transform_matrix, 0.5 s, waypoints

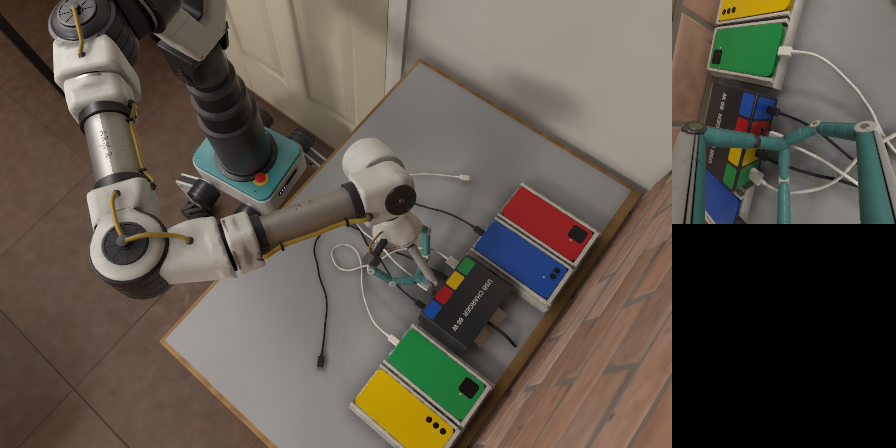R 680 -223 8, 48 -21 -85, -77 37 -53, 0, tips 0 -2 164, 8 1 167, -7 4 166. Camera 718 -478 955, -24 28 -93, 85 52 -6
matrix: -0.426 -0.765 0.483 0.680 -0.905 0.370 -0.211 -0.223 -0.017 -0.527 -0.850 0.008; gripper: 0.000; thumb: 0.000 -0.002 0.164; index: 0.008 0.001 0.167; middle: -0.007 0.004 0.166

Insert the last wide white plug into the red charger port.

matrix: -0.453 -0.756 0.473 0.688 -0.891 0.395 -0.223 -0.225 -0.018 -0.523 -0.852 0.007; gripper: 0.001; thumb: 0.000 0.005 0.160; index: -0.007 -0.004 0.158; middle: 0.006 -0.004 0.158
